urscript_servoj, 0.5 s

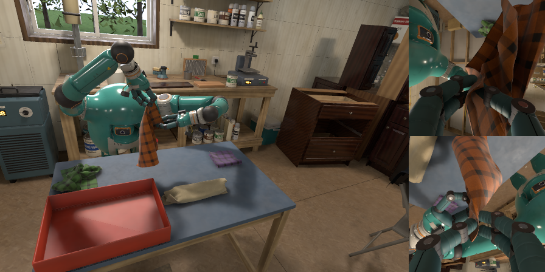R joints 145 34 -50 54 124 -112 -145, 459 63 363, -29 41 -87, -77 -64 -5, 0, tips 0 -9 143, 12 8 145, -12 8 145. L joints 112 86 -64 100 -10 74 14, 438 111 254, -36 -88 -31, 92 -38 0, 0, tips 0 5 143, 12 -7 145, -12 -7 145. Torso joints 322. Base. Camera 1330 -113 689, -79 40 -46, 40 91 11
servoj([2.5230, 0.5874, -0.8790, 0.9435, 2.1668, -1.9536, -2.5376]) # right
rq_move(255) # right
set_thumb([0.000, -0.009, 0.143]) # right
set_index([0.012, 0.008, 0.145]) # right
set_middle([-0.012, 0.008, 0.145]) # right
servoj([1.9542, 1.4935, -1.1251, 1.7432, -0.1805, 1.2931, 0.2493]) # left
rq_move(255) # left
set_thumb([0.000, 0.005, 0.143]) # left
set_index([0.012, -0.007, 0.145]) # left
set_middle([-0.012, -0.007, 0.145]) # left
set_torso([0.322])
set_base([0.000, 0.000, 0.0000])

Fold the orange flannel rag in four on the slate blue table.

servoj([2.5339, 0.5879, -0.8884, 0.9351, 2.1743, -1.9544, -2.5417]) # right
set_thumb([0.000, 0.009, 0.134]) # right
set_index([0.012, -0.007, 0.138]) # right
set_middle([-0.012, -0.006, 0.139]) # right
servoj([1.7587, 1.4338, -0.8401, 1.7346, -0.2855, 1.3211, 0.3673]) # left
set_thumb([0.000, -0.010, 0.134]) # left
set_index([0.012, 0.006, 0.139]) # left
set_middle([-0.012, 0.006, 0.139]) # left
set_torso([0.319])
